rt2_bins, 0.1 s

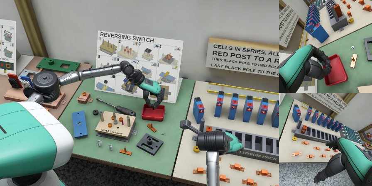R 535 -308 1069, 0 0 -100, 100 0 0, 96, tips 15 -12 123, 21 106 124, 4 106 125, -13 107 122, -28 104 102. L 675 108 922, -2 -5 -100, -64 77 -2, 9, tips 16 -33 124, 24 -57 126, 6 -58 125, -10 -43 56, -22 -42 51. Base. Camera -41 -550 1926, 50 52 -69, 68 -73 -5

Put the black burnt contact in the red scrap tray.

0 128 128 128 128 128 128 0 128 128 128 128 128 128 128 128 128 128 128 128 128 128 128 128 128 125 128 128 128 255 128 128 128 128 128 128 128 128 128 128 128 128 128 128 128 128 128 128
